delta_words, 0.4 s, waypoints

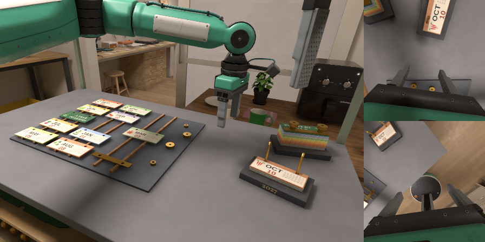R 159 53 179, 0 100 0, 51 0 -86, 110. L 137 251 556, 1 100 0, -58 0 -81, 72. Base. Camera 387, 2 43 90, 100 -4 0

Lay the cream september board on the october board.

R right 0 tipaway 0 L left 114 away 95 ccw 3 tipleft 1 B500500500
